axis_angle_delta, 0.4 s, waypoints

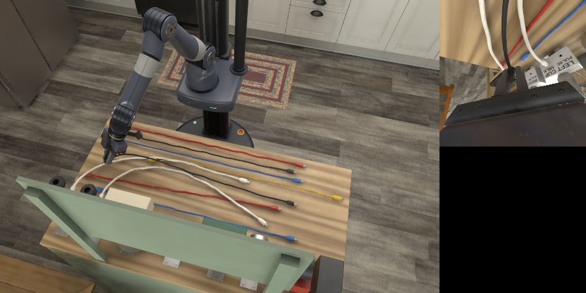R 612 -218 110, 42 -34 -84, 63 78 0, 16. Base. Camera 1176 400 1288, -52 -15 -84, -26 97 -1

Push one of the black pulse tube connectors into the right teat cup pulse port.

position: 4.1 -5.1 0.0; rotation: 0.01 -0.01 1.00 28.2; gripper: 0.0
base: 0.0 0.0 0.0
